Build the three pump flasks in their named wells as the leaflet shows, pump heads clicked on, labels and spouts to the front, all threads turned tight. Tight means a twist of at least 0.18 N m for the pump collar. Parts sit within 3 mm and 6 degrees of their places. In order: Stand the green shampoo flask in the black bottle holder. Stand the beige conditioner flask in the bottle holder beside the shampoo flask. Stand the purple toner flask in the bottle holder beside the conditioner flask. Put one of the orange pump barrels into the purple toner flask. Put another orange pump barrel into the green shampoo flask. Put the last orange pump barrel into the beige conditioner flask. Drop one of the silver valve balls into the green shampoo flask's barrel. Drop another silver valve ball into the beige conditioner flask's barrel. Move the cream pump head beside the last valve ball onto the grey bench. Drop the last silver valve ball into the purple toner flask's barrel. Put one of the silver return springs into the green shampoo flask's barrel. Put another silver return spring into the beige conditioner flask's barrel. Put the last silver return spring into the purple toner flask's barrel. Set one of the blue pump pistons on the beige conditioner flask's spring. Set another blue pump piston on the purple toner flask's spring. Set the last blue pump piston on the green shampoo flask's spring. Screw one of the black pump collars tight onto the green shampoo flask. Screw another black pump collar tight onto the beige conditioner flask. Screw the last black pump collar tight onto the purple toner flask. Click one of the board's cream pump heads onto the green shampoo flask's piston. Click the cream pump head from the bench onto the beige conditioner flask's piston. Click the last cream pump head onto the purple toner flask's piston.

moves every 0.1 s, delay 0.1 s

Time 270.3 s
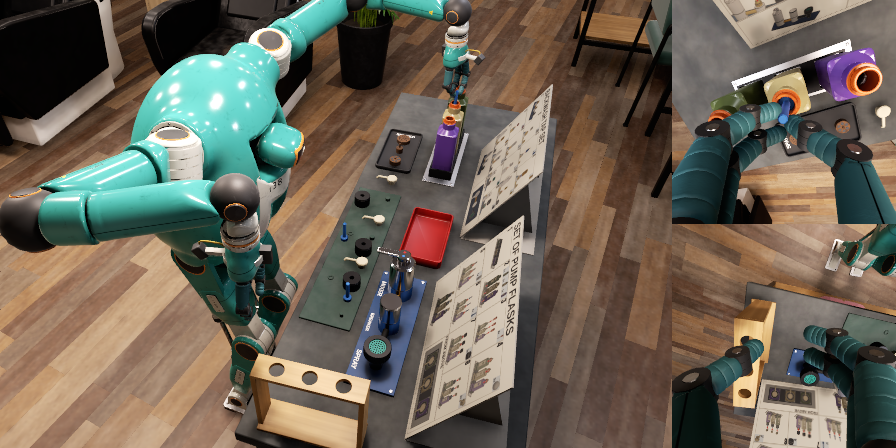C543 R466692409500600500504500600036t500473645i512526647m488526647e392641403 L587706613512599502436510424000t500509645i512490647m488495645e513650645

Lt500503500i500497500m500497500
Lt500504500i500496500m500495500
Lt500507500i500494500m500491501
Li500496500m500491501
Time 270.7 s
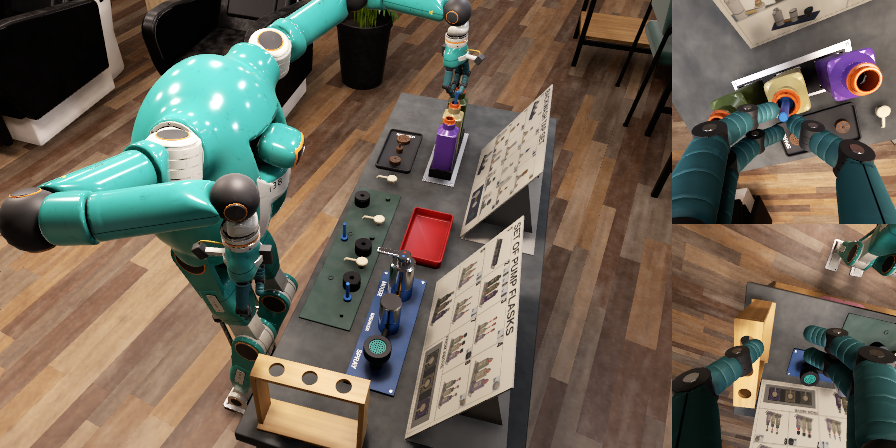C543 R466692409500600500504500600036t500473645i512526647m488526647e392641403 L587706613512599502436510424006t500513645i512486647m488492645e513650645

hold
Lt500502500
Lm500498500
hold
